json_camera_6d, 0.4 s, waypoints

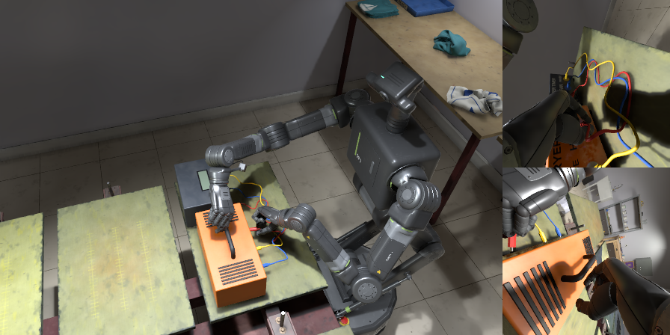R -117 183 1356, -45 79 42, 55 61 -57, 16, tips 15 24 124, 15 69 125, 6 43 74, -10 40 66, -21 39 59. L 25 219 1484, -58 67 46, 29 70 -65, 0, tips 15 -38 124, 16 -55 125, 7 -44 74, -10 -40 66, -22 -39 60. Base. Camera 1286, 1 -68 -73
{"right": {"position": [-0.117, 0.183, 1.356], "rotation": [0.706, 0.024, 0.708, 0.548, 0.615, -0.568], "gripper": 0.016, "thumb": [0.015, 0.024, 0.124], "index": [0.015, 0.069, 0.125], "middle": [0.006, 0.043, 0.074], "ring": [-0.010, 0.040, 0.066], "little": [-0.021, 0.039, 0.059]}, "left": {"position": [0.025, 0.219, 1.484], "rotation": [0.758, 0.246, 0.604, 0.295, 0.696, -0.654], "gripper": 0.000, "thumb": [0.015, -0.038, 0.124], "index": [0.016, -0.055, 0.125], "middle": [0.007, -0.044, 0.074], "ring": [-0.010, -0.040, 0.066], "little": [-0.022, -0.039, 0.060]}, "base": [0.000, 0.000, 0.000]}

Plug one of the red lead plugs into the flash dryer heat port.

{"right": {"position": [-0.117, 0.183, 1.356], "rotation": [0.706, 0.024, 0.707, 0.548, 0.614, -0.568], "gripper": 0.017, "thumb": [0.015, 0.024, 0.124], "index": [0.015, 0.069, 0.125], "middle": [0.007, 0.043, 0.073], "ring": [-0.010, 0.040, 0.066], "little": [-0.021, 0.039, 0.059]}, "left": {"position": [0.025, 0.219, 1.484], "rotation": [0.758, 0.246, 0.604, 0.295, 0.696, -0.654], "gripper": 0.009, "thumb": [0.015, -0.029, 0.124], "index": [0.015, -0.064, 0.125], "middle": [0.007, -0.044, 0.074], "ring": [-0.010, -0.040, 0.066], "little": [-0.021, -0.039, 0.060]}, "base": [0.000, 0.000, 0.000]}
